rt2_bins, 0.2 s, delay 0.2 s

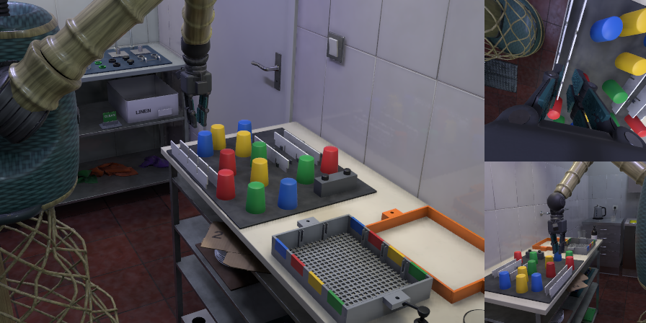R 543 112 183, -1 -1 -100, 98 19 -1, 18. Base. Camera 227 -1512 841, 25 87 -44, 96 -27 1

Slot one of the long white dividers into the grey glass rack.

0 128 130 105 128 128 129 214 128 128 128
